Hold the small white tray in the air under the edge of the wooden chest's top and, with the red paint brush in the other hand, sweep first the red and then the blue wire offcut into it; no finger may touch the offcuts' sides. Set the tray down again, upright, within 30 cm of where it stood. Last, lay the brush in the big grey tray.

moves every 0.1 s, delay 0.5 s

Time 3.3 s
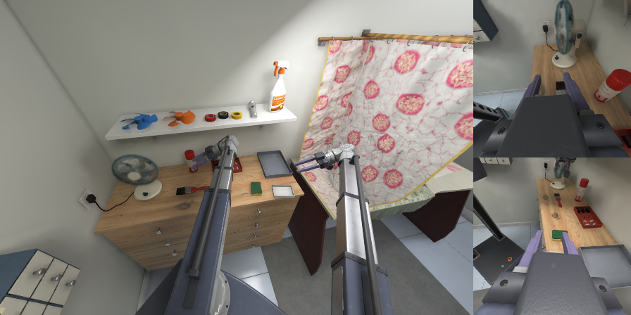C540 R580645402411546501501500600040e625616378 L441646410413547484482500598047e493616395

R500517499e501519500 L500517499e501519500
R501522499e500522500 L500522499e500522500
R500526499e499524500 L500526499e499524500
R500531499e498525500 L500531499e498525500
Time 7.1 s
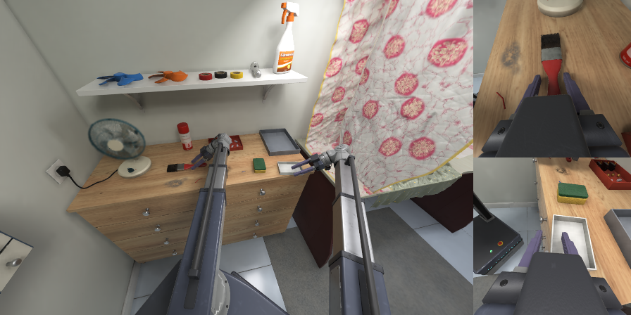C540 R578651402417556503501497600040e620616377 L437655417423562487483500599047e485616400

hold
R500498499
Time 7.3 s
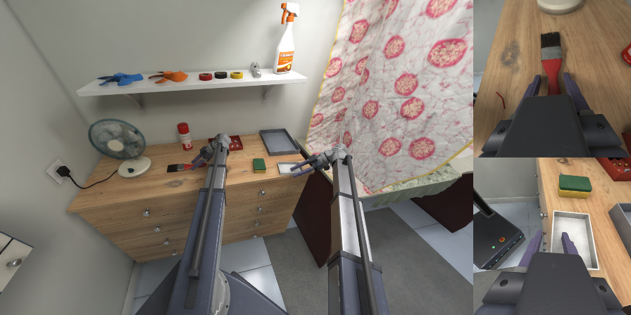C540 R578655402421562501501500600040e617616378 L437656417424564487483500599047e484616400

R500498499501500500460 L500498500500500500460
L500499500500500500460
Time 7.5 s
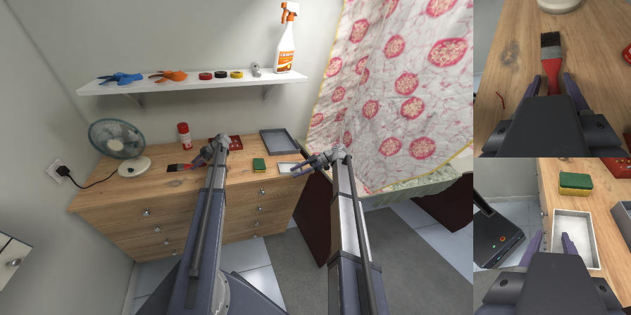C540 R578655402422562501501500600040e617616378 L437656417424563487483500599047e484616400

R500499500 L501499500500500500460
R500499500500501500500
L501499499500500500460
L500499499
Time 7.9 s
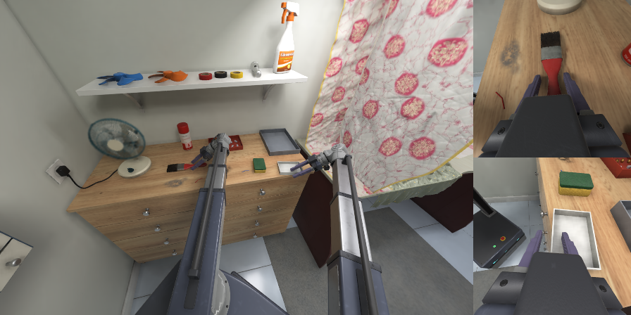C540 R578655402422562501501500600040e617616378 L437656417424563487483500599047e484616400

hold
hold
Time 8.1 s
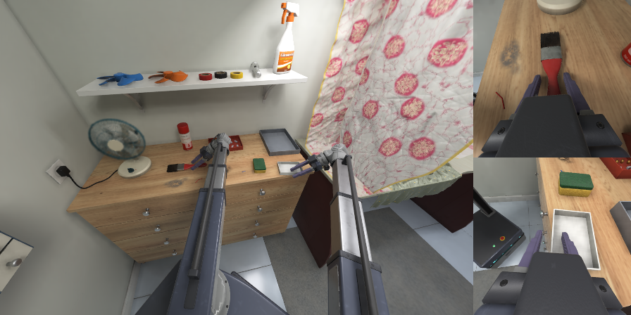C540 R578655402422562501501500600040e617616378 L437656417424564487483500599047e484616401

hold
hold
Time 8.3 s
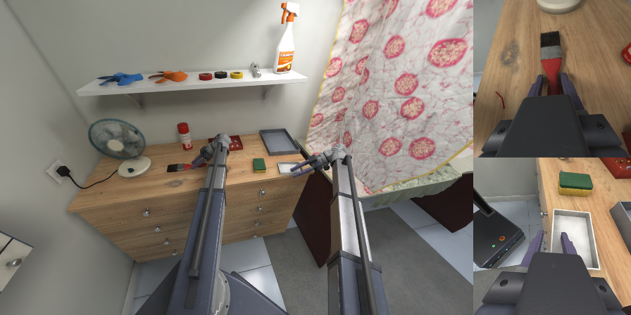C540 R578655402422562501501500600032e617616378 L437656418424564487483500599032e484616401

hold
R500498498 L500498500500501500500
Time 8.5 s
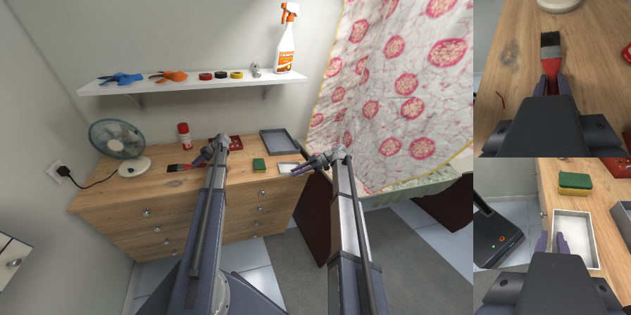C540 R578655402422562502502500600014e617616378 L437656418424564487483500599022e484616401

R500497497501499501500 L499497500499504501500
R499493493502499503500 L498493501496510503500
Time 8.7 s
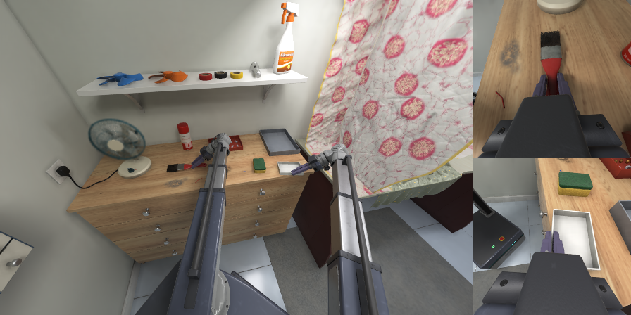C540 R578655402422562502502500600002e617616378 L437656417424564487483500599022e484616401

R497489487502498506500 L497488501493516505500
R493485479503498508500 L495484503490525508500
R489483472503497508500 L491482505488532509500
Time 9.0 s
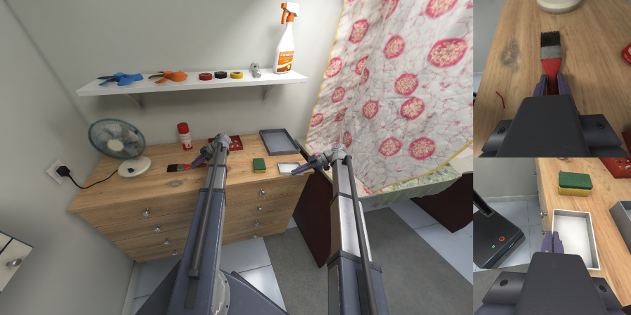C540 R578655402422562502502500600002e617616378 L437656417424564487483500599022e484616401

R482487465503496507500 L485483505487536510500
R475492460502495504500 L479486504487537509500
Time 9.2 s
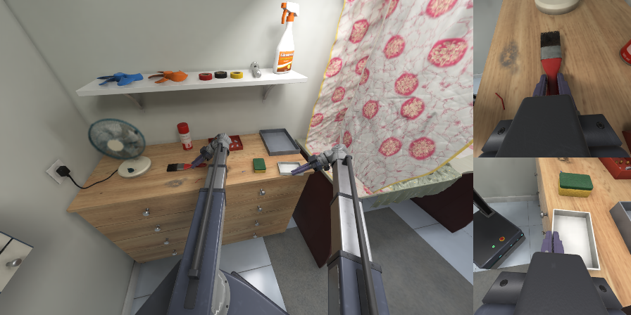C540 R578655402422562502502499600002e617616377 L437656418424563488485501599022e484616400

R466501456500494499500 L472491501487538508500
R459507453499493495500 L468496497488539507500
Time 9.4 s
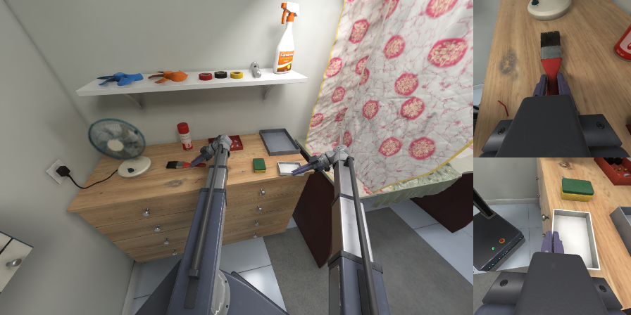C540 R577653399419558501500498600002e617616375 L437654418420560495498506600022e485616397

R453512454498493492500 L467500490489538505500
R450514457498493491500 L469502485490535504500
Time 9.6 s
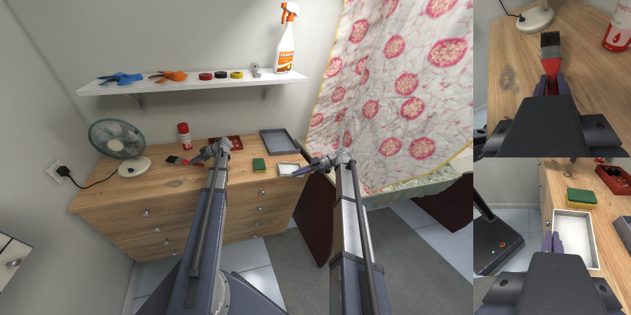C540 R575650393416554501498496600002e617616371 L434651420417555509520516597022e486616391

R448513463497494492500 L472503482492532503500
R448510471498495493500 L476503482494529503500
